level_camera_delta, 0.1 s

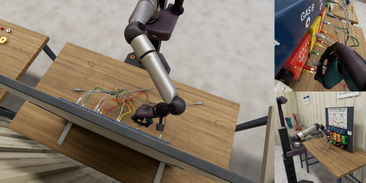R 13 805 143, -16 92 -36, -91 0 41, 2, tips 18 34 106, 18 57 108, 7 45 62, -10 43 56, -22 41 51. Base. Camera 998, 0 93 37, 100 0 0

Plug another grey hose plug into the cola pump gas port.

R497497492507502497498t503521488i505480487m500499501r500500500l500500500 B500500500
